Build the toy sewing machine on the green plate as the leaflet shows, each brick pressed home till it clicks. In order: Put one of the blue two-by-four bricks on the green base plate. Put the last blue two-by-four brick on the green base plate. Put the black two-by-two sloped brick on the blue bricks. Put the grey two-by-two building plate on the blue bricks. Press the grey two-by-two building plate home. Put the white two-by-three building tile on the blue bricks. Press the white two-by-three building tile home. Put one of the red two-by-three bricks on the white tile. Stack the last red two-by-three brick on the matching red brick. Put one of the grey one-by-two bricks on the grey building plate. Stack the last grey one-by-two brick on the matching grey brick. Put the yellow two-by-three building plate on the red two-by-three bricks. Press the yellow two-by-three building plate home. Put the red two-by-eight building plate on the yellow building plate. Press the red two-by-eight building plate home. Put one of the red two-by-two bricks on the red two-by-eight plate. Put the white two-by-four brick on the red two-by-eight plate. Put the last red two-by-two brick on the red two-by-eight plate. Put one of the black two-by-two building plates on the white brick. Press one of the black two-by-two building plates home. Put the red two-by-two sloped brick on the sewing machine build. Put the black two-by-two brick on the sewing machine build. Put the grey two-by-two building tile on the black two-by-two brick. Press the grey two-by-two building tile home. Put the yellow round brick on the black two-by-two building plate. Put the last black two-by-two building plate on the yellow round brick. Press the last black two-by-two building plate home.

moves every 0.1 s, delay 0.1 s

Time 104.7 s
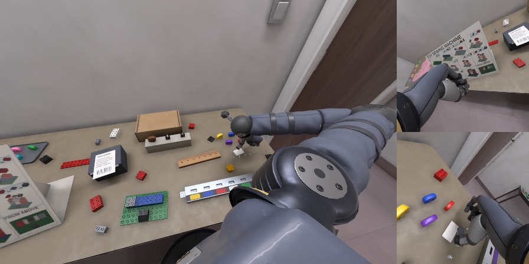C546 R558622347500600500584500554026t516518606i516576608m506543574r490540566l478539559e610553309 L375567232500600500566500425000t515459624i523450625m506451625r490459560l478460555e392549139 E458546

R500500500
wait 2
R500509500
R500517501
R500518501
R500515501
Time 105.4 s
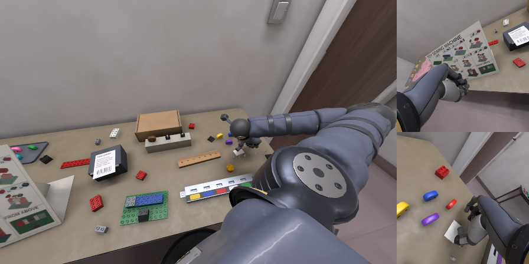C546 R558627347500600500584500554026t516518606i516576608m506543574r490540566l478539559e609552311 L375567232500600500566500425000t515459624i523450625m506451625r490459560l478460555e392549139 E458546

R500511500e495494509
R500508500e496495506
R499506500e498500503
R500504500
hold
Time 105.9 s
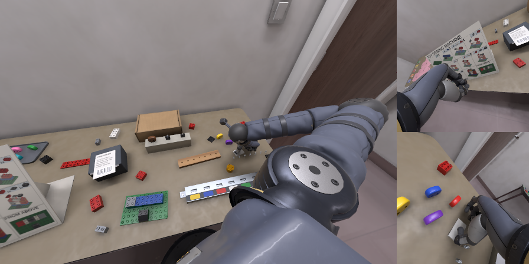C546 R558632347500600500584500554026t516518606i516576608m506543574r490540566l478539559e607551314 L375567232500600500566500425000t515459624i523450625m506451625r490459560l478460555e392549139 E458546

hold
R500500500
hold
R501500501
R506500502
R511500504
R513500506
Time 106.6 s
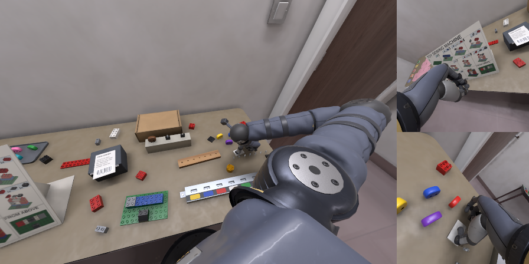C546 R560632348500600500584500554026t516518606i516576608m506543574r490540566l478539559e608551313 L375567232500600500566500425000t515459624i523450625m506451625r490459560l478460555e392549139 E458546

R513500506
R513500506
R514500506
R514500506
R514500505
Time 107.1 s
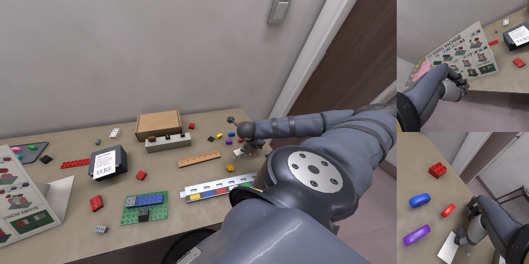C546 R567633351500600500584500554026t516518606i516576608m506543574r490540566l478539559e612551307 L375567232500600500566500425000t515459624i523450625m506451625r490459560l478460555e392549139 E458546

R513500505
R513500506
R513500506
R514500506
R514500506
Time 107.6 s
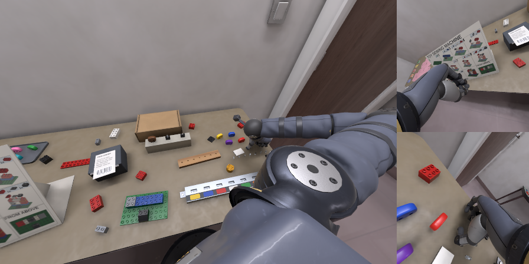C546 R575633354500600500584500554026t516518606i516576608m506543574r490540566l478539559e614550301 L375567232500600500566500425000t515459624i523450625m506451625r490459560l478460555e392549139 E458546

R514500505
R513500505e504501490
R513499506e504501491
R513499506e502501493
R513500506
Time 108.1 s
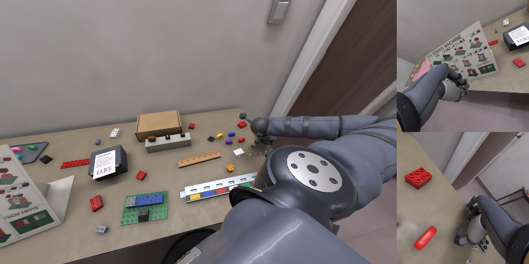C546 R581632357500600500584500554026t516518606i516576608m506543574r490540566l478539559e616550297 L375567232500600500566500425000t515459624i523450625m506451625r490459560l478460555e392549139 E458546

R514500505
R514500505
R513500506
R512500506
R508497503
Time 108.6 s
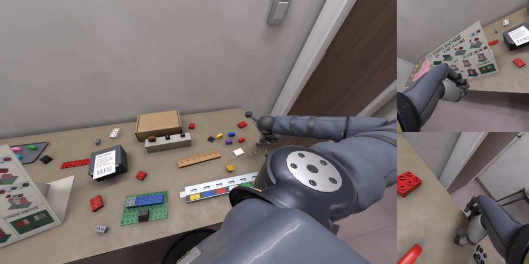C546 R589633360500600500584500554026t516518606i516576608m506543574r490540566l478539559e618549293 L375567232500600500566500425000t515459624i523450625m506451625r490459560l478460555e392549139 E458546

R503493501
R500487500500497500500
R499482500500493500500
R500485499500488500500
R500491499500483500500e505497480
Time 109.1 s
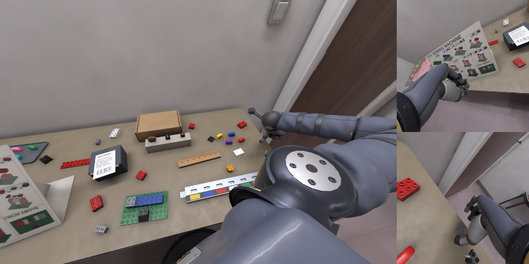C546 R591626361500600500580500560026t516518606i516576608m506543574r490540566l478539559e619548289 L375567232500600500566500425000t515459624i523450625m506451625r490459560l478460555e392549139 E458546

R499495500500481500500
R498496500500481500500
R498496499500482500500
R498495498501482500500
R497496498501481500500
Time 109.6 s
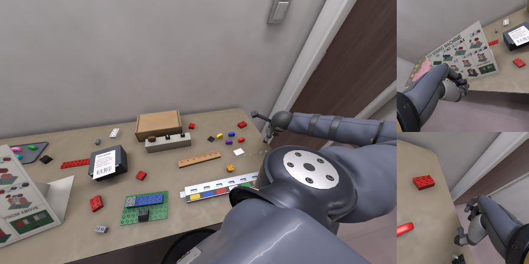C546 R590624360500600500555500584026t516518606i516576608m506543574r490540566l478539559e621544280 L375567232500600500566500425000t515459624i523450625m506451625r490459560l478460555e392549139 E458546

R497496498500481500500
R497497498500482500500
R497497498500482501500e500491489
R496497498500482501500
R497497498500482500500
